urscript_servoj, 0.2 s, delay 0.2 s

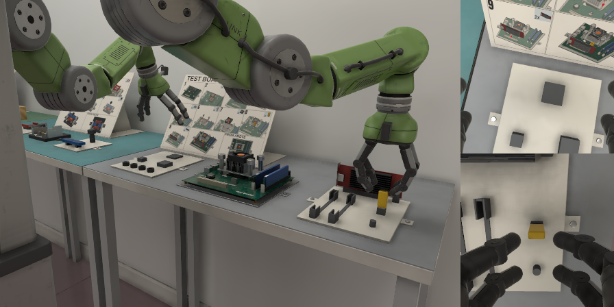R joints 22 -9 60 52 139 124 -156, 496 -356 958, 5 1 -100, 3 -100 0, 30, tips 18 -23 147, 18 23 147, -18 23 147, -18 -23 147. L joints 17 -4 36 86 145 114 -134, 565 334 1020, 42 8 -90, 18 -98 0, 126, tips 19 74 146, 18 -74 146, -18 -74 146, -18 74 146. Torso joints 840. Base. Camera -232 -488 1192, 79 56 -25, 58 -82 1
servoj([0.3809, -0.1633, 1.0408, 0.9091, 2.4187, 2.1563, -2.7294]) # right
rq_move(195) # right
set_thumb([0.018, -0.023, 0.147]) # right
set_index([0.018, 0.023, 0.147]) # right
set_middle([-0.018, 0.023, 0.147]) # right
set_ring([-0.018, -0.023, 0.147]) # right
servoj([0.3022, -0.0668, 0.6321, 1.5001, 2.5384, 1.9873, -2.3348]) # left
rq_move(0) # left
set_thumb([0.019, 0.074, 0.146]) # left
set_index([0.018, -0.074, 0.146]) # left
set_middle([-0.018, -0.074, 0.146]) # left
set_ring([-0.018, 0.074, 0.146]) # left
set_torso([0.840])
set_base([0.000, 0.000, 0.0000])

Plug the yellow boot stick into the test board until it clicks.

servoj([0.3742, -0.1489, 0.9762, 0.9125, 2.4515, 2.0851, -2.6562]) # right
set_thumb([0.018, -0.023, 0.146]) # right
set_index([0.018, 0.024, 0.147]) # right
set_middle([-0.018, 0.024, 0.147]) # right
set_ring([-0.018, -0.024, 0.147]) # right
set_thumb([0.019, 0.074, 0.147]) # left
set_base([0.000, 0.000, -0.0002])
